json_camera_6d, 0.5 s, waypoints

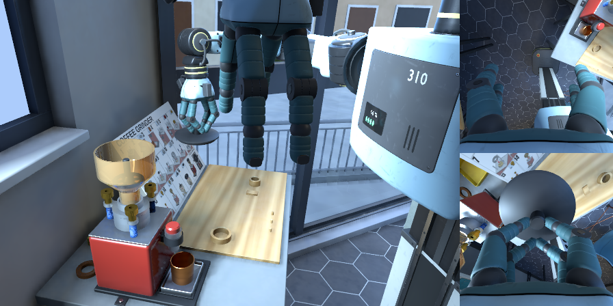R -80 -68 883, 3 94 34, 77 -24 59, 17, tips 19 -15 131, 19 19 131, -19 5 127, -19 -6 128. L 25 -31 308, -3 91 41, -17 -41 89, 112, tips 19 66 131, 19 -66 131, -19 -66 131, -19 66 131. Base. Camera 605, 3 -91 -42
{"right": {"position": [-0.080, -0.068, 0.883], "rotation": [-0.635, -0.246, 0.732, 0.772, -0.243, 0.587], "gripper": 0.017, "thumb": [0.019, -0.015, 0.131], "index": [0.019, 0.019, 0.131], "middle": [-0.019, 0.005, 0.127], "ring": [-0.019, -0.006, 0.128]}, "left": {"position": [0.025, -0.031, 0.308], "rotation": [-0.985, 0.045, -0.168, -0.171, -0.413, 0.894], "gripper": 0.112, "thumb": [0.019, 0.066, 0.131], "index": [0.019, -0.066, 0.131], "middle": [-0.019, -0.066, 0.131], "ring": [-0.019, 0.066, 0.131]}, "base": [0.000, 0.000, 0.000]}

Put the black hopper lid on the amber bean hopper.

{"right": {"position": [-0.164, -0.082, 0.694], "rotation": [-0.652, -0.235, 0.721, 0.757, -0.249, 0.604], "gripper": 0.002, "thumb": [0.019, -0.001, 0.126], "index": [0.019, -0.003, 0.122], "middle": [-0.019, -0.004, 0.123], "ring": [-0.019, 0.003, 0.123]}, "left": {"position": [0.025, -0.031, 0.307], "rotation": [-0.985, 0.045, -0.168, -0.171, -0.415, 0.893], "gripper": 0.112, "thumb": [0.019, 0.066, 0.131], "index": [0.019, -0.066, 0.131], "middle": [-0.019, -0.066, 0.131], "ring": [-0.019, 0.066, 0.131]}, "base": [0.000, 0.000, 0.000]}
